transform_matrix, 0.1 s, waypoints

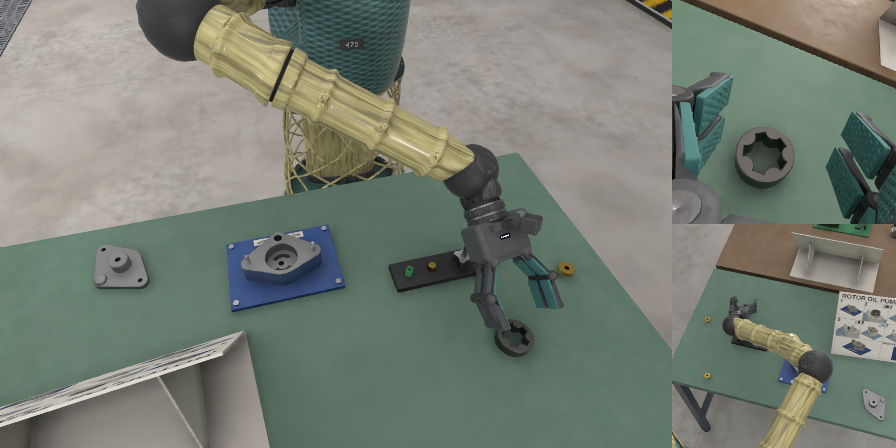R 911 170 86, 83 21 -52, 25 -97 0, 82. Camera 1170 -133 664, -63 5 -78, 11 99 -2
matrix: 0.503 0.252 0.827 0.911 0.132 -0.968 0.215 0.170 0.854 0.001 -0.520 0.086; gripper: 0.082

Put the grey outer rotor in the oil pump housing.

matrix: 0.499 0.260 0.827 0.922 0.137 -0.966 0.221 0.177 0.856 0.003 -0.517 0.045; gripper: 0.076
